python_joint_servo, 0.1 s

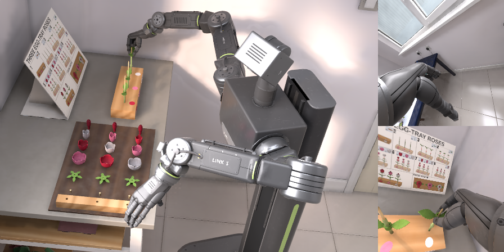R joints 65 110 -91 67 135 -35 -9, 292 -753 155, 26 23 -94, 67 -74 0, 3, tips 13 28 104, 13 48 106, 5 38 52, -8 36 47, -18 35 43. L joints -18 131 32 118 93 -65 73, 483 272 353, 0 0 -100, -94 -34 0, 81, tips 13 10 103, 18 -89 104, 3 -90 105, -11 -90 102, -24 -88 86. Torso joints 688. Base. Camera 726 1116 1402, -28 -71 -65, -95 29 10
right.servo_j([1.127, 1.924, -1.580, 1.171, 2.363, -0.613, -0.159])
right.gripper.move(0.003)
right.move_thumb(0.013, 0.028, 0.104)
right.move_index(0.013, 0.048, 0.106)
right.move_middle(0.005, 0.038, 0.052)
right.move_ring(-0.008, 0.036, 0.047)
right.move_little(-0.018, 0.035, 0.043)
left.servo_j([-0.308, 2.288, 0.566, 2.059, 1.619, -1.139, 1.283])
left.gripper.move(0.081)
left.move_thumb(0.013, 0.010, 0.103)
left.move_index(0.018, -0.089, 0.104)
left.move_middle(0.003, -0.090, 0.105)
left.move_ring(-0.011, -0.090, 0.102)
left.move_little(-0.024, -0.088, 0.086)
torso.move(0.688)
base.move(0.000, 0.000, 0.000)

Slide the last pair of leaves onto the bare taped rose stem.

right.servo_j([1.130, 1.920, -1.585, 1.165, 2.366, -0.613, -0.163])
right.gripper.move(0.000)
right.move_thumb(0.013, 0.036, 0.102)
right.move_index(0.015, 0.039, 0.103)
right.move_little(-0.018, 0.034, 0.044)
left.servo_j([-0.308, 2.289, 0.566, 2.059, 1.619, -1.138, 1.283])
